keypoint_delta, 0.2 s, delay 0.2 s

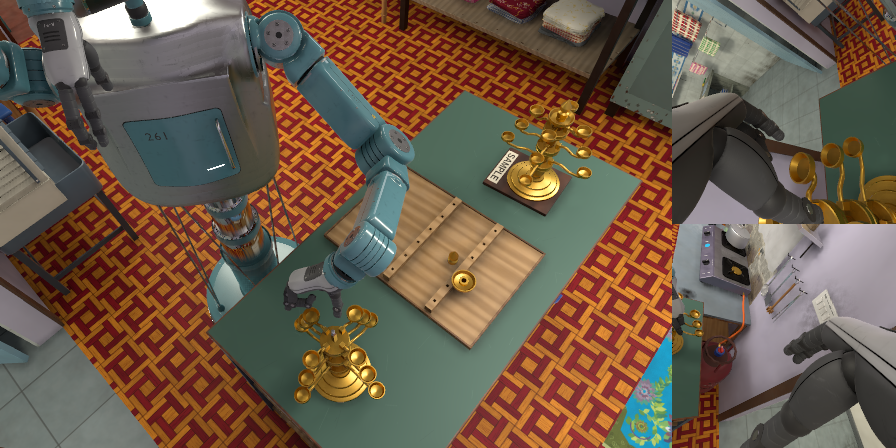R -378 484 527, 0 100 0, 15 0 -99, 96, tips 15 -12 123, 21 106 124, 4 106 125. L -101 856 363, -4 97 -25, 99 0 -17, 55, tips 15 1 124, 15 -94 125, 6 -44 74. Base. Camera 1939, -5 84 54, 100 7 0

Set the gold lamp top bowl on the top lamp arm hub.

R500500500 L557486524511504541520504496t500500500i500500500m500500499 B500500500
